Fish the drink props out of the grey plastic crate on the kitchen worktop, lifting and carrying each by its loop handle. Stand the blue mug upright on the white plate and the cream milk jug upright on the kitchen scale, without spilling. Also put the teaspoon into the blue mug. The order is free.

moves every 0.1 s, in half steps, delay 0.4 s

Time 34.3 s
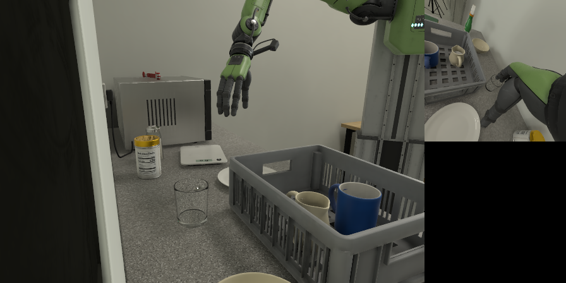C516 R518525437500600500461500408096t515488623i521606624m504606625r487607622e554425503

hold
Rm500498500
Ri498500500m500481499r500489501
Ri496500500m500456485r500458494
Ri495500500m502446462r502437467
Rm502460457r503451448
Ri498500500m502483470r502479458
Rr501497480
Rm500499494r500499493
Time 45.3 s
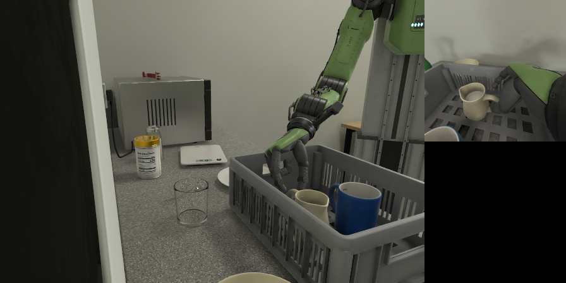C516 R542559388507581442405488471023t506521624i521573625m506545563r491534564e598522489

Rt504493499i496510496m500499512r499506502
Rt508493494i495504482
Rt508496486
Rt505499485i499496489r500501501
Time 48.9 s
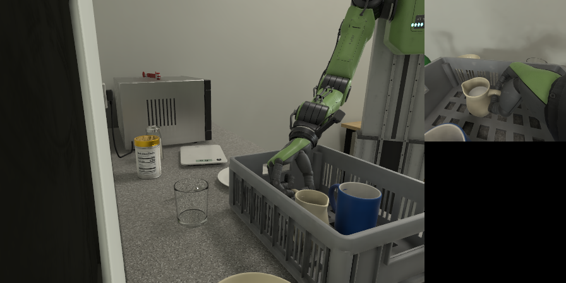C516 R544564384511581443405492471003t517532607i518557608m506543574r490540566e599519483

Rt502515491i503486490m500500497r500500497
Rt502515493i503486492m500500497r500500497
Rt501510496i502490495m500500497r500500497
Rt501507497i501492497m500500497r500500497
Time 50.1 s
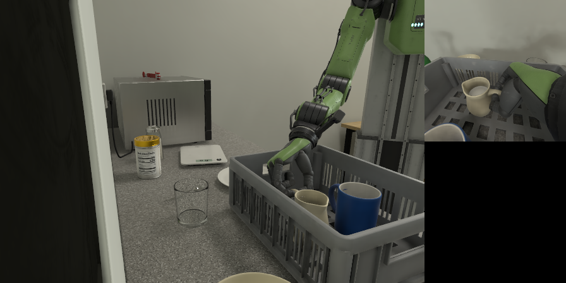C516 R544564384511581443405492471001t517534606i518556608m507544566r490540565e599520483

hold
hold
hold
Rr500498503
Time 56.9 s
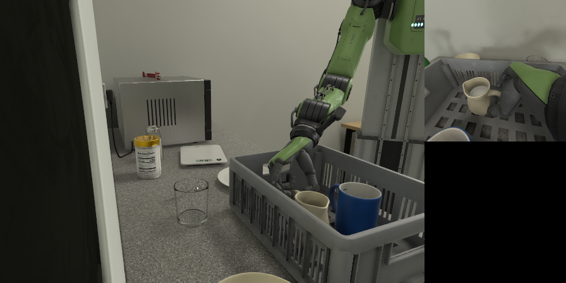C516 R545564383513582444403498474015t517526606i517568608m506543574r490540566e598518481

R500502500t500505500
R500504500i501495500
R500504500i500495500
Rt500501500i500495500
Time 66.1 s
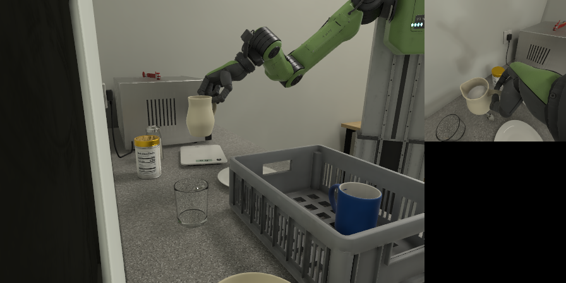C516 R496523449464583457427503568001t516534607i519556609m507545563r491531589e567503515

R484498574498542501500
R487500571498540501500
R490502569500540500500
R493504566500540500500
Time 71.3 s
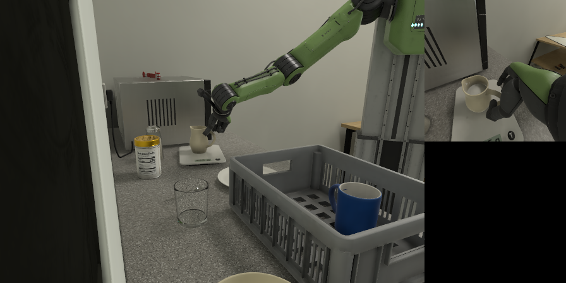C516 R497562512455586524545499589025t517520606i517575607m506544573r490539567e567504513

R506456488504502502500t500502500i500497500m499500500r500501500
R500452480499500506500t500504499i501495499m500500499r500500499
R486448463494492512500t501514496i502487495m500500497r500500497
R477446444487482515500t500501500i500497500m501500500r499500500
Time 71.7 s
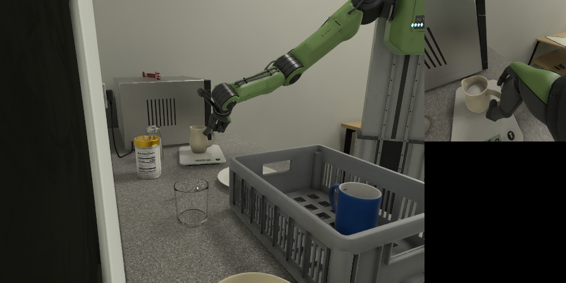C516 R498559511455586526546497589022t517522606i517573607m506544574r490540566e567503514

R484454431487472510500t501507499i501493499m500500499r500500499
R496466427488466501500t500493503i499507504m500500502r500500502
R510480429492464493500
R517488434495462491500
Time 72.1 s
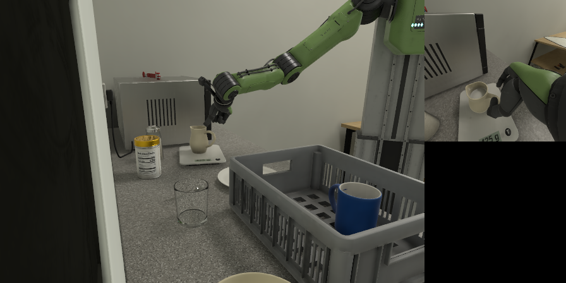C516 R495548504448583520541504591007t517531604i518563604m506543572r490540564e566502515

R522496437497462490500
R526500439499462488500
R529500439499464488500
R529500439499464488500
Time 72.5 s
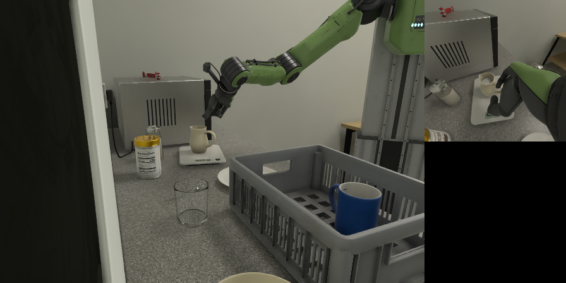C516 R495543490447584503520509597016t517526606i517569608m506543574r490540566e567503515

R530500441498462491500
R530500441498462491500
R531500443498462491500
R532500444499462493500
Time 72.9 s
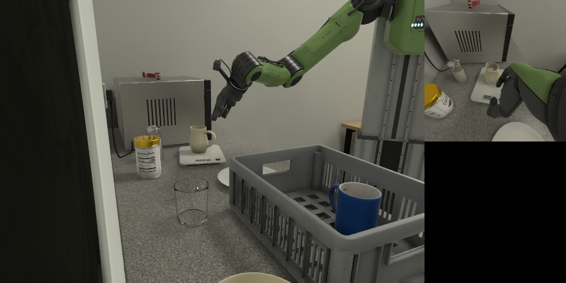C516 R502543476456589487491510599017t517524607i517570608m506543574r490540566e570506514

R534500446498462494500
R537500443496462495500
R537500443498460497500
R538500445498460497500
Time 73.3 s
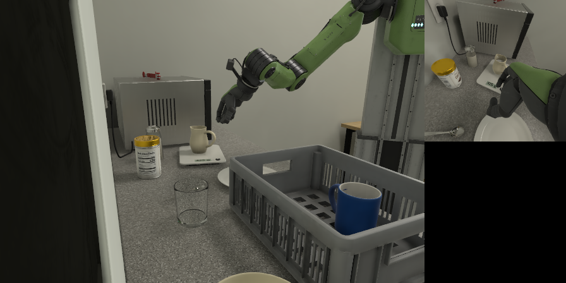C516 R509543464467591476465512593017t517524607i517570608m506543574r490540566e573510513

R539500446498462497500
R541500445497462500500
R541500445496460501500
R542500447496460501500
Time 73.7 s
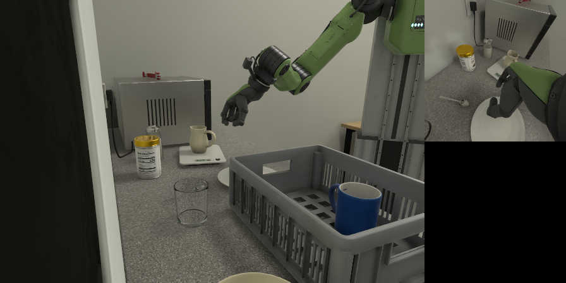C516 R516543453476591467444514581017t517524607i517570608m506543574r490540566e576513512

R545500447494462502500
R547500446494462502500
R549500446494462505500
R549500446494462505500
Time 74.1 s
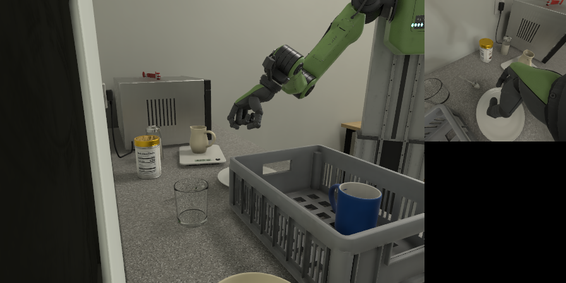C516 R524543442487591460423516562017t517524607i517570608m506543574r490540566e581516510

R551500448492462506500
R555500447492462506500
R556500448491462507500
R556500448489464509500
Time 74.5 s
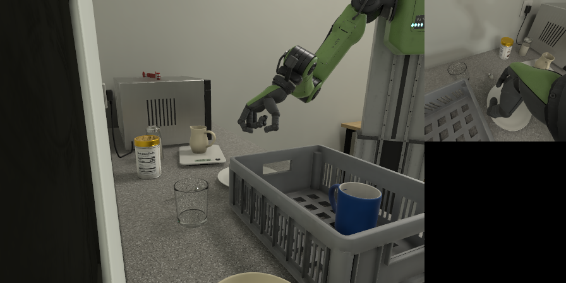C516 R534543431496589454409516538017t517524607i517570608m506543574r490540566e586520509

R558500447489464509500
R561502448490464510500
R562506449489464511500
R561508452490466513500
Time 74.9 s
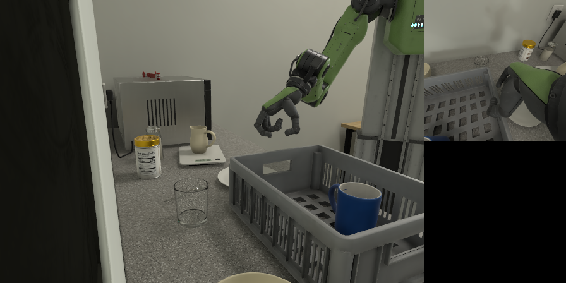C516 R545543420505586450401512512017t517524607i517570608m506543574r490540566e593524508

R558516457490468513500
R550524463493472511500
R538532470496480508500
R526532477499486506500
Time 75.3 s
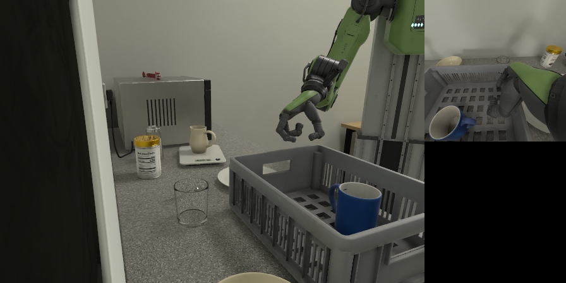C516 R558543410512583445401504486017t517524607i517570608m506543574r490540566e602528506

R513524487500492503500
hold
hold
hold
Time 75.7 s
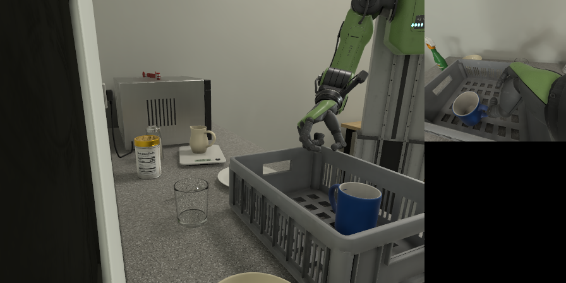C516 R567548403515582445405496468017t517524607i517570608m506543574r490540566e609531504

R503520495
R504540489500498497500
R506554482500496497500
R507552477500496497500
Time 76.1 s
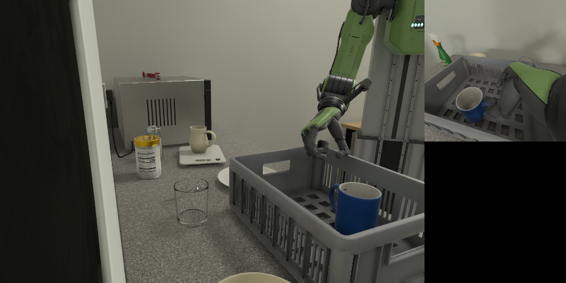C516 R568550402516582445406496466017t517524607i517570608m506543574r490540566e610531504

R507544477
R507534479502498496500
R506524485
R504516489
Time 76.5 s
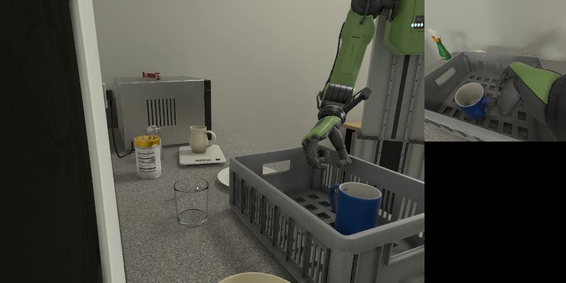C516 R569560398519582446407497464017t517524607i517570608m506543574r490540566e612531502

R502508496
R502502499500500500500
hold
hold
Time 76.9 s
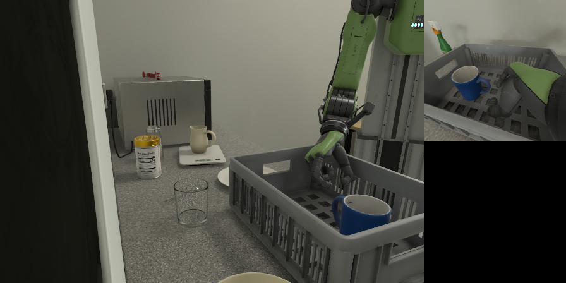C516 R571565395521582446407499463017t517524607i517570608m506543574r490540566e613530498

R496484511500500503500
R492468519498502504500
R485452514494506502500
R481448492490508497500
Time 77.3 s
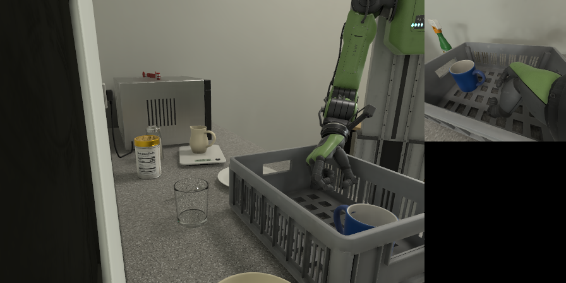C516 R571566395521582446407499463017t517524607i517570608m506543574r490540566e613530498

R477462454488508494500
R474484421488506494500
R477508409489502496500
R480522416494498499500
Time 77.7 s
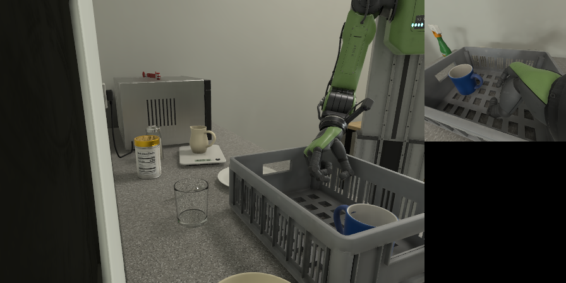C516 R568558397518580444406497465017t517524607i517570608m506543574r490540566e611530500

R490532439500496500500
R501534459502496499500
R505534474
R504528479502498499500
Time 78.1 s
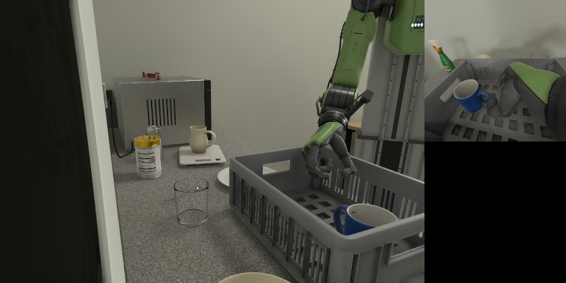C516 R564556381520575437405498468017t517524607i517570608m506543574r490540566e608525485

R505520483
R504514489
R502508496500500500500
hold
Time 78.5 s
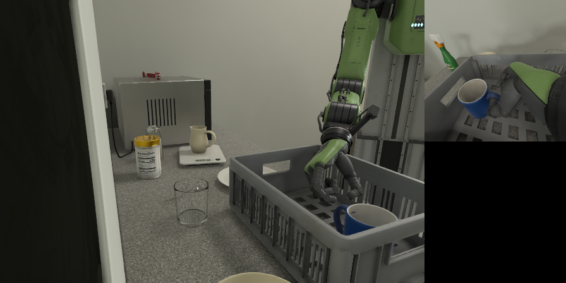C516 R564563373522575438406499466017t517524607i517570608m506543574r490540566e608521477

R500498500
hold
Rt500504500i500495500
Rt500505500
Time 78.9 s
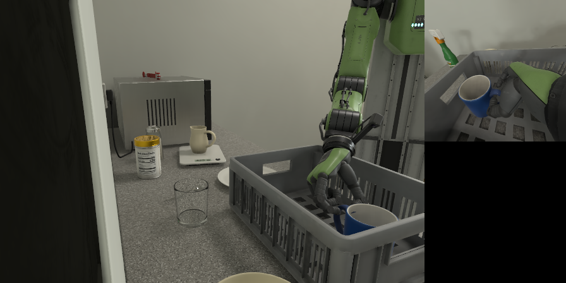C516 R564566371523575438406500465017t517524607i517570608m506543574r490540566e608519476

R500502500i500495500
Ri501495500
Rt500501500i501495500
Rt500502500i501495500
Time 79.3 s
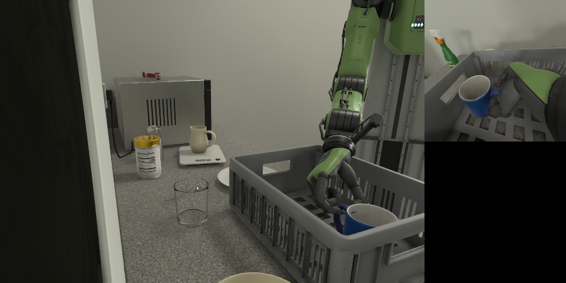C516 R564566371523575438406500465014t517526607i517567608m506543574r490540566e608519476

Rt500503500i500495500
Rt500504500i500497500
Ri500500499
Rt501508495i502491494m500500499r500500499
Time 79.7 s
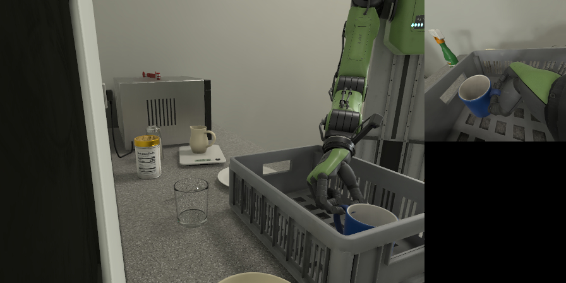C516 R564566371523575438406500465008t517530607i518561608m506543574r490540566e608519475

Rt502517490i504482488m500500497r500500497
Rt503523485i505476483
Rt503521487i505479486m500500497r500500497
Rt502518490i504482489m500500497r500500497
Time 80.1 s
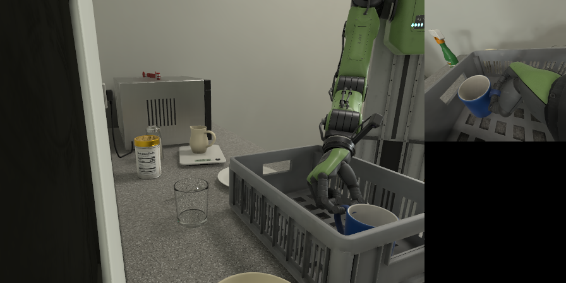C516 R564566371523576438406500465004t517532607i518560608m506543574r490540566e608519475

Rt501513493i502487493m500500497
Rt501510495i502490495m500500497r500500497
Rm500500497
Ri500489493m500500497r500501497
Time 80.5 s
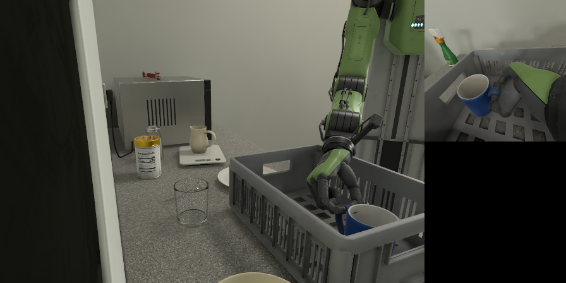C516 R564566371523576439406500465001t518534606i519556607m507543570r490540562e608519475

hold
Rm500501497r500501498
hold
hold
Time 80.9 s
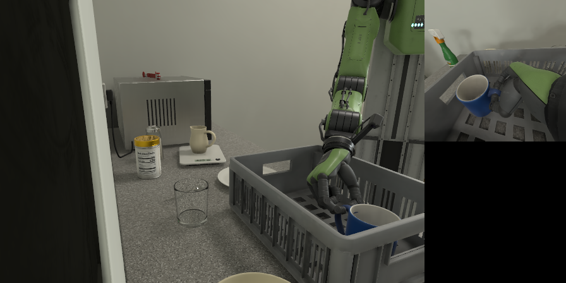C516 R564566371523576439406500465002t517534606i519557608m507544566r490541559e608519475

Rr500501499
hold
hold
Rr499499508
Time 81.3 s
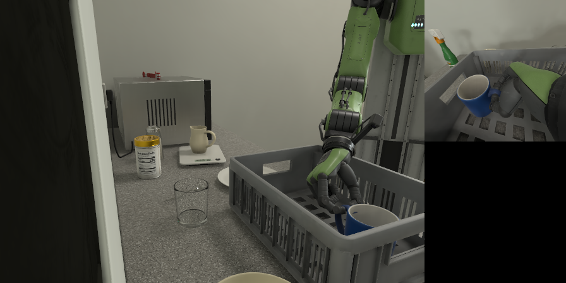C516 R564566371523576439406500465002t517534606i518557608m507544563r490542557e608519475

hold
Rr500500509
Rr500499507
Rr500499506
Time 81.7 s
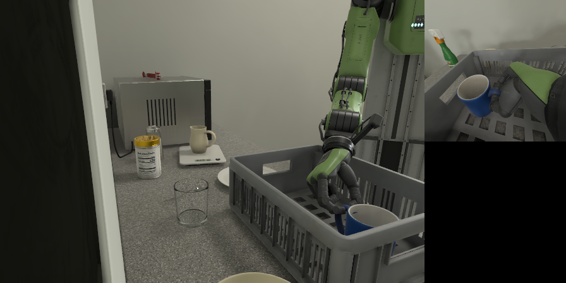C516 R564566371523576439406500465002t517534606i518557608m507545563r490542558e608519475

Rr500498505
Rr500498505
hold
hold
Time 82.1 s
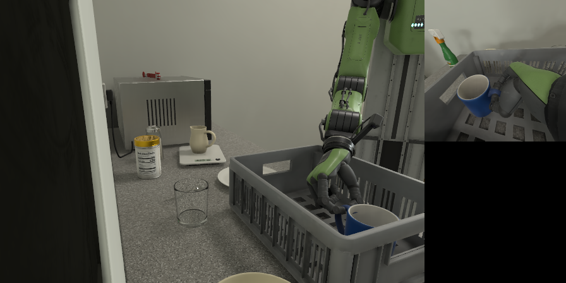C516 R564566371523576439406500465002t517534606i518557608m507545563r490541568e608519475

Rr501498504
Rr501498504
Rr501498505
Rr500498505
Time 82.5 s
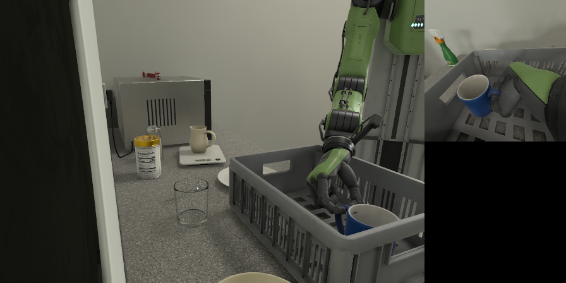C516 R564566371523576439406500465002t517534606i518557608m507545563r489538573e608519475

Rr500498505
Rr500499505
hold
hold
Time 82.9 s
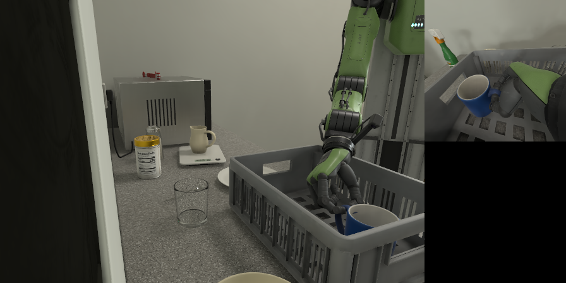C516 R564566371523576439406500465002t517534606i518557608m507545563r491536580e608519475

hold
Rr500499505
hold
Rr500499505
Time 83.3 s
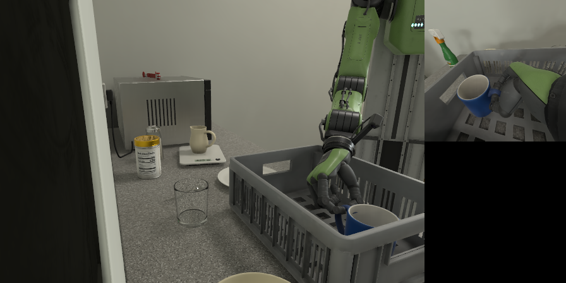C516 R564566371523576439406500465002t517534606i518557608m507545563r491535585e608519475

Rr500500505
Rr500500506
Rr500501506
hold
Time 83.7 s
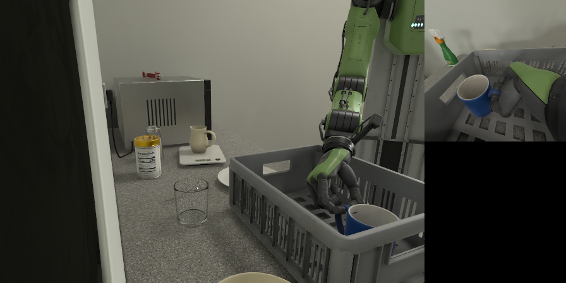C516 R564566371523576439406500465002t517534606i518557608m507545563r491534589e608519475

hold
hold
R500492500
R500486500
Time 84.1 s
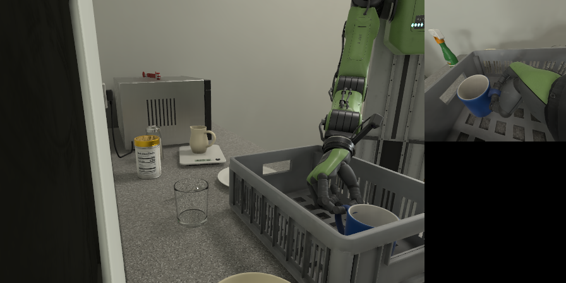C516 R564566371523576439406500465002t517534606i518557608m507545563r491534597e608519475

R501480502r500500502
R503478500r499501504
R502472499r499502506
R502470499r499503506
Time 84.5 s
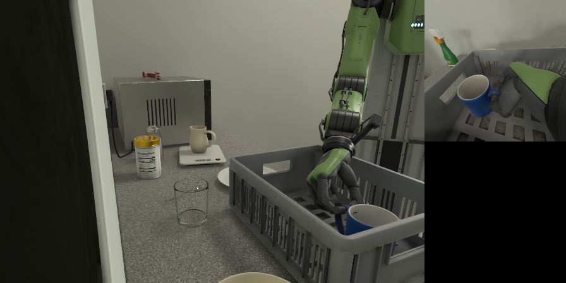C516 R564565371523576439406500465002t517534607i518557608m507545563r491534597e608520476

R503468500
R503476500r501503502
R503484500r501502499
hold
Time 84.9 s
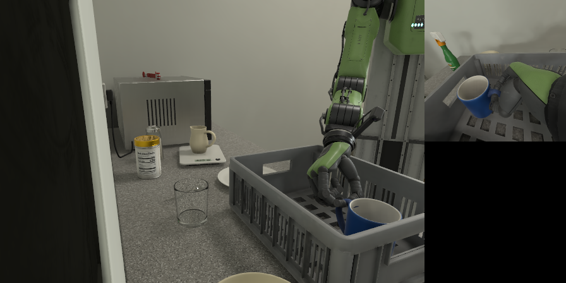C516 R564561371522576439406500465002t518533607i519557608m507545563r490534601e608520476

Rr499500498
hold
Rr499499500
Rr499499502
